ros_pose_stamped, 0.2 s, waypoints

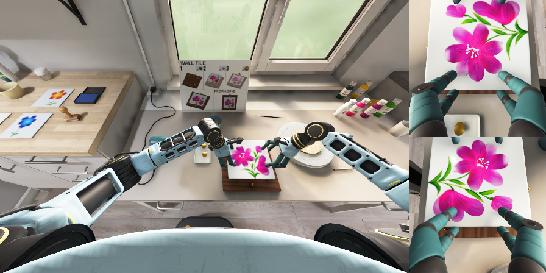R 409 -298 80, 0 45 -89, 100 -2 0, 69, tips 19 -43 131, 19 42 131, -19 43 131, -19 -43 131. L 413 -115 77, -1 -44 -90, -100 2 0, 70, tips 19 43 131, 19 -43 131, -19 -43 131, -19 43 131. Base. Head 0 55. Camera 125 -3 653, 57 0 -82, 0 -100 0
right_pose: {position: {x: 0.4094, y: -0.2982, z: 0.0796}, orientation: {x: -0.694, y: -0.682, z: -0.164, w: 0.164}}
right_gripper: {position: 0.0691}
right_thumb: {thumb_x: 0.0186, thumb_y: -0.0429, thumb_z: 0.1312}
right_index: {index_x: 0.0186, index_y: 0.0424, index_z: 0.1313}
right_middle: {middle_x: -0.0186, middle_y: 0.0431, middle_z: 0.1308}
right_ring: {ring_x: -0.0186, ring_y: -0.0430, ring_z: 0.1310}
left_pose: {position: {x: 0.4132, y: -0.1150, z: 0.0768}, orientation: {x: 0.683, y: -0.694, z: 0.159, w: 0.162}}
left_gripper: {position: 0.0699}
left_thumb: {thumb_x: 0.0189, thumb_y: 0.0429, thumb_z: 0.1308}
left_index: {index_x: 0.0186, index_y: -0.0432, index_z: 0.1310}
left_middle: {middle_x: -0.0186, middle_y: -0.0428, middle_z: 0.1315}
left_ring: {ring_x: -0.0186, ring_y: 0.0432, ring_z: 0.1308}
base: {forward: 0.0000, left: 0.0000, turn_left: 0.000}
head: {pan: -0.001, tilt: 0.960}

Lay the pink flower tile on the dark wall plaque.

right_pose: {position: {x: 0.4031, y: -0.2956, z: 0.0670}, orientation: {x: -0.691, y: -0.682, z: -0.170, w: 0.170}}
right_gripper: {position: 0.0694}
right_thumb: {thumb_x: 0.0186, thumb_y: -0.0434, thumb_z: 0.1310}
right_index: {index_x: 0.0186, index_y: 0.0428, index_z: 0.1313}
right_middle: {middle_x: -0.0186, middle_y: 0.0439, middle_z: 0.1316}
right_ring: {ring_x: -0.0186, ring_y: -0.0457, ring_z: 0.1318}
left_pose: {position: {x: 0.4055, y: -0.1328, z: 0.0674}, orientation: {x: 0.681, y: -0.691, z: 0.169, w: 0.172}}
left_gripper: {position: 0.0702}
left_thumb: {thumb_x: 0.0188, thumb_y: 0.0430, thumb_z: 0.1308}
left_index: {index_x: 0.0186, index_y: -0.0435, index_z: 0.1305}
left_middle: {middle_x: -0.0186, middle_y: -0.0463, middle_z: 0.1306}
left_ring: {ring_x: -0.0186, ring_y: 0.0434, ring_z: 0.1310}
base: {forward: 0.0000, left: 0.0002, turn_left: 0.000}
head: {pan: 0.001, tilt: 0.959}
